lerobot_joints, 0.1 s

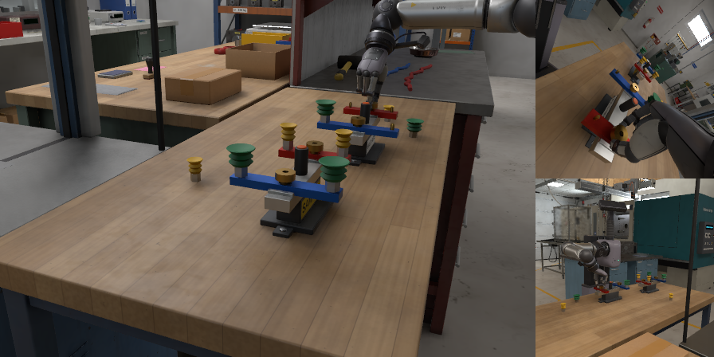R joints 153 85 23 77 132 85 92, 402 -425 973, -2 0 -100, 26 97 -1, 10, tips 11 25 104, 13 58 106, 6 37 53, -8 36 47. Torso joints 774. Base. Camera 333 635 1204, 25 -90 -37, -96 -28 2
{"j1.pos": 152.7, "j2.pos": 84.8, "j3.pos": 22.6, "j4.pos": 77.0, "j5.pos": 132.1, "j6.pos": 85.3, "j7.pos": 91.5, "grip.pos": 12, "thumb_x.pos": 11.0, "thumb_y.pos": 24.8, "thumb_z.pos": 103.7, "index_x.pos": 13.4, "index_y.pos": 57.6, "index_z.pos": 105.6, "middle_x.pos": 5.7, "middle_y.pos": 37.4, "middle_z.pos": 53.1, "ring_x.pos": -8.3, "ring_y.pos": 36.0, "ring_z.pos": 47.0, "t1.pos": 773.7, "forward.pos": 0.0, "left.pos": 0.0, "turn_left.pos": 0.0}

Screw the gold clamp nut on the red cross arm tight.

{"j1.pos": 149.8, "j2.pos": 107.0, "j3.pos": 45.0, "j4.pos": 95.8, "j5.pos": 102.2, "j6.pos": 77.9, "j7.pos": 135.6, "grip.pos": 0, "thumb_x.pos": 15.8, "thumb_y.pos": 40.6, "thumb_z.pos": 98.7, "index_x.pos": 16.1, "index_y.pos": 36.6, "index_z.pos": 97.6, "middle_x.pos": 5.7, "middle_y.pos": 37.5, "middle_z.pos": 53.1, "ring_x.pos": -8.3, "ring_y.pos": 36.0, "ring_z.pos": 46.9, "t1.pos": 774.2, "forward.pos": 0.0, "left.pos": -0.2, "turn_left.pos": 0.0}
